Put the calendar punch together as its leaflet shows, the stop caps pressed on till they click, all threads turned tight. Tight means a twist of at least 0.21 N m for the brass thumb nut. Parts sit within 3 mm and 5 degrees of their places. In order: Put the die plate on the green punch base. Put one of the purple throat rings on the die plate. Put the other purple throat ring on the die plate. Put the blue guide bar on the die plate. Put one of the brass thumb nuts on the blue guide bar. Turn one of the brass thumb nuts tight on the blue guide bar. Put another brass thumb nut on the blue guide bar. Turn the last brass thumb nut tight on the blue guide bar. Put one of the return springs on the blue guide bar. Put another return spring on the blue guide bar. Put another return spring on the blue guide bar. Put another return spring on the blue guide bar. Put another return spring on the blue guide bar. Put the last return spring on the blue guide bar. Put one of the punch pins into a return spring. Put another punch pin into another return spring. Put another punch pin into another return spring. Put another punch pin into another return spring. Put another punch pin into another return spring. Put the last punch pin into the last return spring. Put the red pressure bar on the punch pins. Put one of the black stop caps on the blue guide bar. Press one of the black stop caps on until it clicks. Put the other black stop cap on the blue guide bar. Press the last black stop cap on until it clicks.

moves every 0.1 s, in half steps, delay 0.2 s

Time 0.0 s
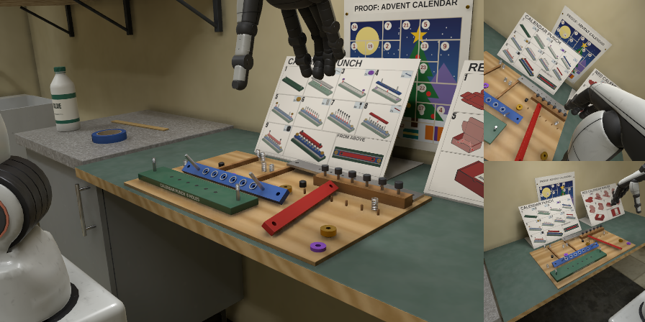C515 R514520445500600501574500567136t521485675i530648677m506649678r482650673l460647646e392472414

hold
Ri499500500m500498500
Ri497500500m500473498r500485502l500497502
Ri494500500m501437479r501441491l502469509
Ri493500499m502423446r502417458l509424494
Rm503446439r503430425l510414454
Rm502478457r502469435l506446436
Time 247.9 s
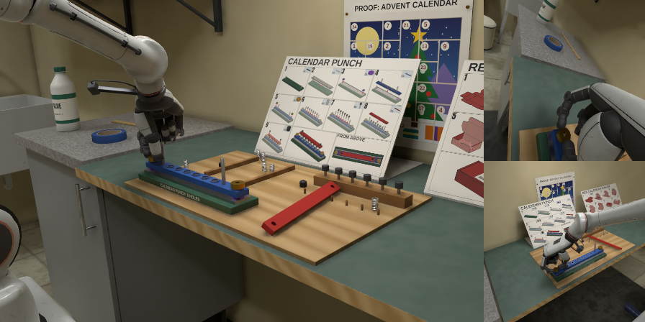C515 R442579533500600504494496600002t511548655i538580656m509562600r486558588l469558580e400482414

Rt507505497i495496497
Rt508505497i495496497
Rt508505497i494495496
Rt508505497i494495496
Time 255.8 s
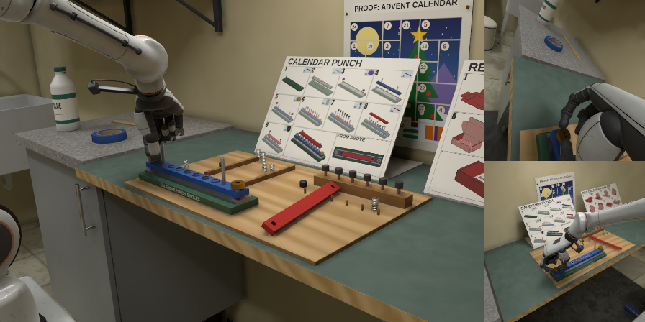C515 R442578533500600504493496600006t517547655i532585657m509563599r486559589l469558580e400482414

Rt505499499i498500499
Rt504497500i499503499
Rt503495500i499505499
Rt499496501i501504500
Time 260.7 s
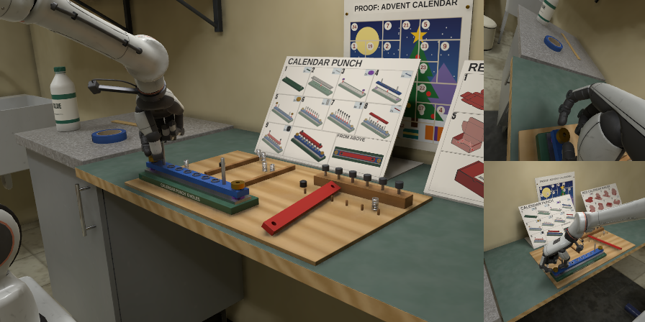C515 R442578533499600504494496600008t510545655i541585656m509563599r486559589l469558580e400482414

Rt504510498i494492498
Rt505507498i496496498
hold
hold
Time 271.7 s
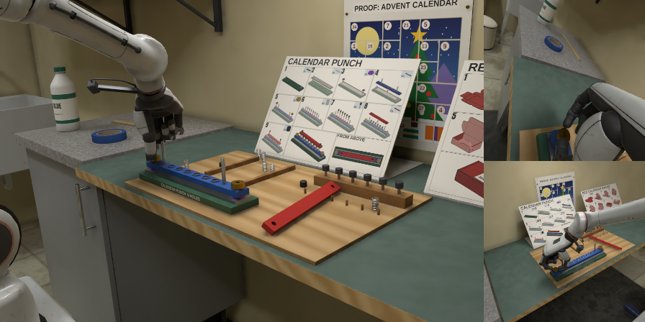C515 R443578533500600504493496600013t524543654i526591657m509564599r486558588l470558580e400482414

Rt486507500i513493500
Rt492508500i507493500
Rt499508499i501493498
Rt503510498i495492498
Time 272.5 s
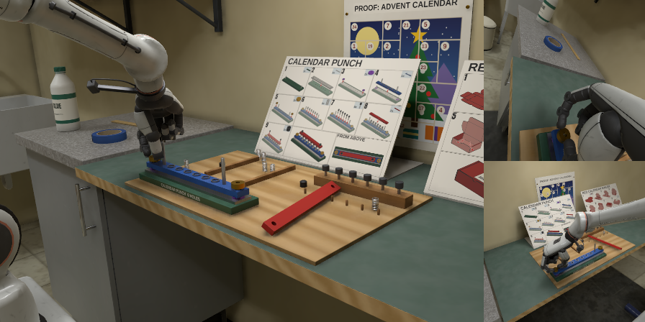C515 R442578533500600504494496600000t510551655i538580656m509564599r486558588l470558580e400482413

Rt509504497i495498497
Rt510504497i494498497
Rt509504497i493498497
Rt509505497i493497497
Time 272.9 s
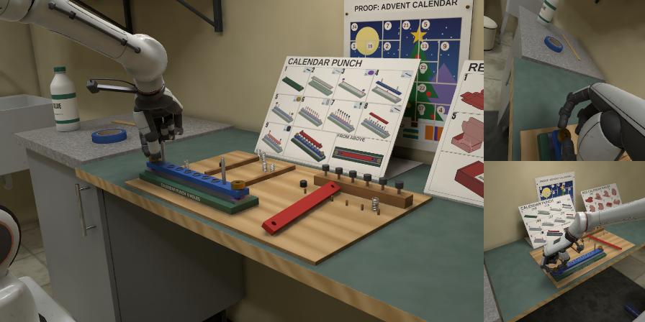C515 R442578532499600504493496600003t515549655i535582657m509564599r486558588l470558580e400482413

Rt509506497
Ri497496498
Rt504504498i498498499
Rt502498499i498503500
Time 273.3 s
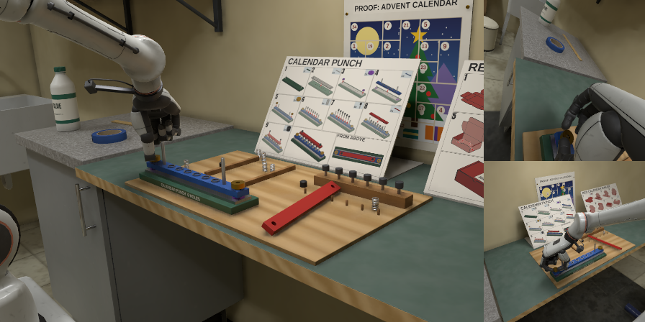C515 R440578533499600503493496600006t523547654i527584656m509564599r486558588l470558580e400482413

Rt499492501i499508501
hold
hold
hold
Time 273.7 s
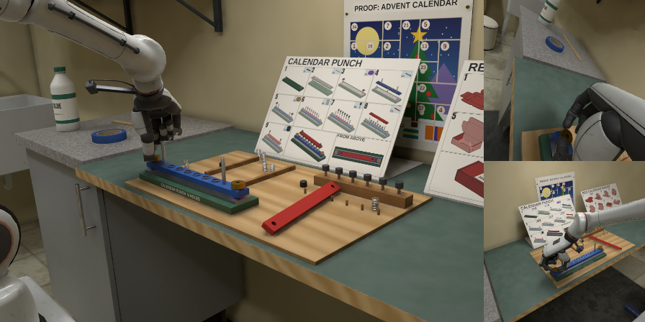C515 R442578533500600504493496600012t525544654i526589657m509564599r486558588l470558580e400482414

hold
hold
Ri499500500m500499503r500499502l500499502
Rm500498506r500500503l501498504
Rr500500503l501498504
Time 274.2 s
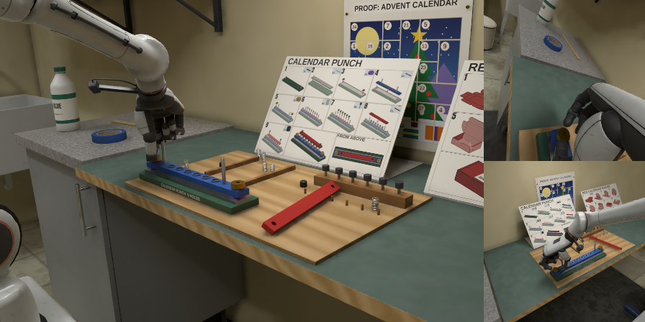C515 R443578533500600504494496600016t525541654i526592657m509564599r486558588l470558580e400482414

Rt499498500i499502499m500500503r500500503l500500502
Rm500500501l500500501
R499500498r500499502l500500501
Ri500501500
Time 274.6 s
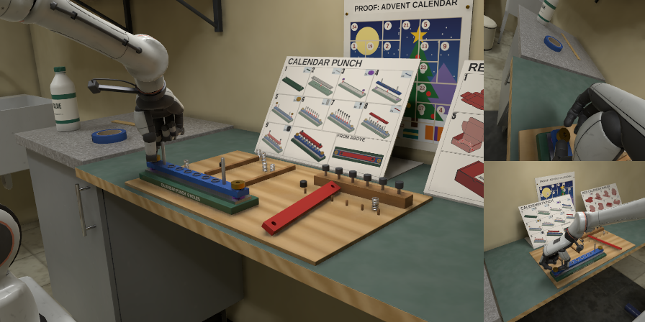C515 R443578533500600504493496600015t524540654i525593657m509562605r486558592l470556584e400482414

R501502497
hold
hold
R499500498
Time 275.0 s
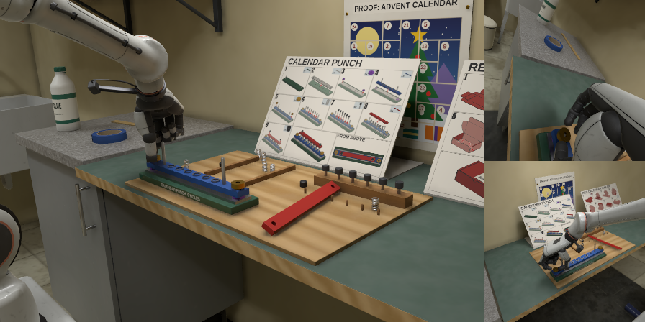C515 R443579533500600504493496600018t524539654i524594656m509562605r486557594l470556585e400482414

hold
hold
R500500500
hold
R499500498
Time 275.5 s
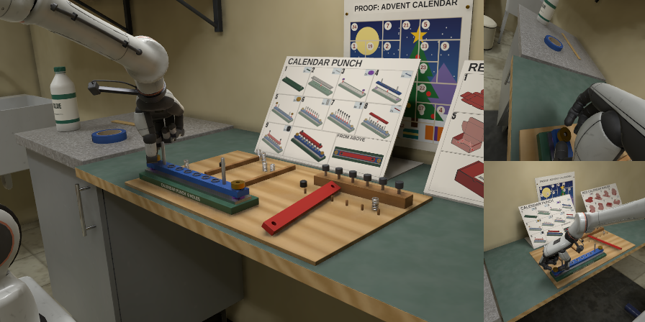C515 R443579533500600504493496600018t524539654i524594656m509562605r486557594l470556585e400482414

hold
R501500497
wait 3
R499496498
hold
R499494498
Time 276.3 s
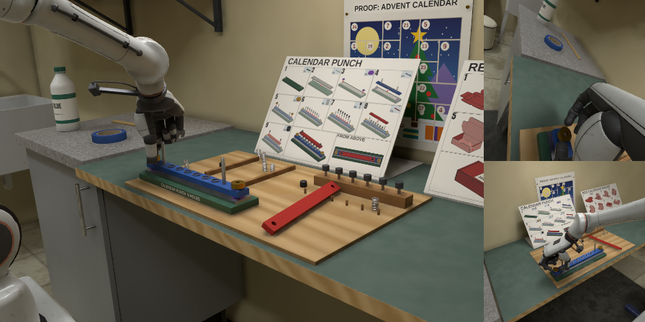C515 R443579533500600504493496600018t524539654i524594656m509562605r486557594l470556585e400482414

hold
R499494498
hold
R501496497
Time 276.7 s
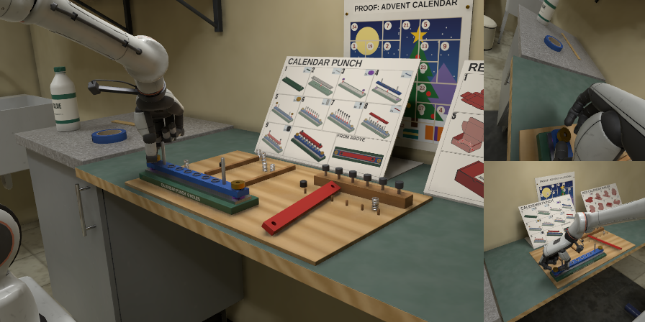C515 R443579533500600504494496600018t524539654i524594656m509562605r486557594l470556585e400482414

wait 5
R499500498
hold
hold
hold
Rt500506500i500496500
hold
Ri500495500
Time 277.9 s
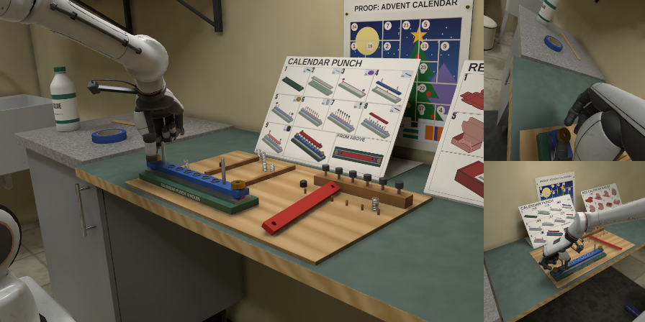C515 R443578533500600504493496600018t524539654i524594656m509562605r486557594l470556585e400482414

Rt501502500i501495500
Ri501495500
Rt500501500i500495500
Rt500502500i499500500
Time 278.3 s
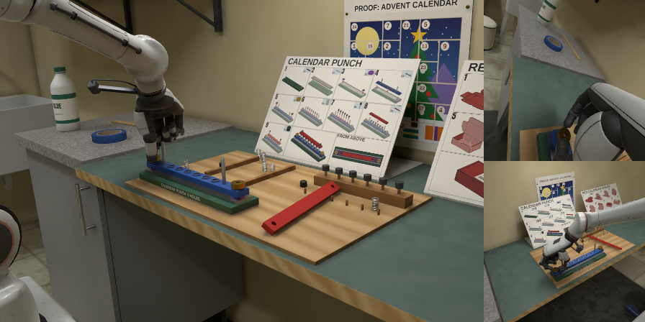C515 R443578533500600504493496600010t524545654i525590656m509561605r486557594l470556585e400482414

R501500497t500503500
Rt500499500i500499499
Rt500501499i501496499m500500499r500500499l501500499
Rt500502499i501495498m500500496r500501496l501500497
Ri501494498m500500495r500500496l501500496
R499498498t501504499m500500495r500500496l501500496
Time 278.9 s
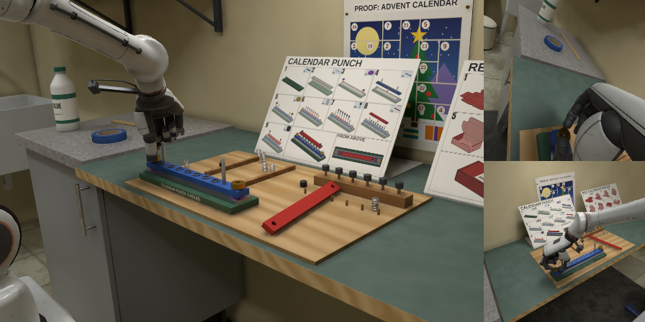C515 R443578533500600504493496600007t524546654i525588657m509562604r486557592l470556584e400482414

Ri501494497m500500495r500500496l501501496
Rt501505498i501493497m500500496r500500496
Rt501506498i501492497m500500496r500501496l500501497
Rm500500496r499501496l500501497
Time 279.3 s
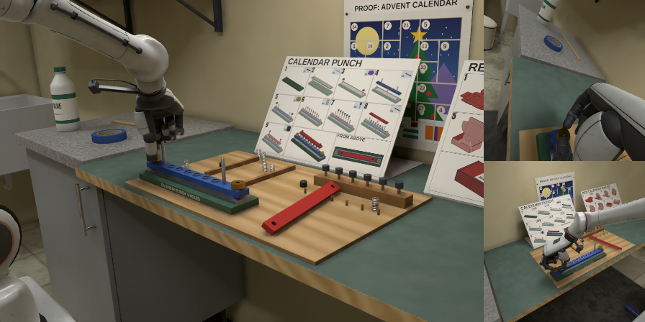C515 R443578533500600504493496600007t524546654i525587657m509562598r486557588l470556579e400482414

Rm500500496r499501496l500501497
Rm500501496r499501496l500501497
hold
Rm500502498r500502498l500501498
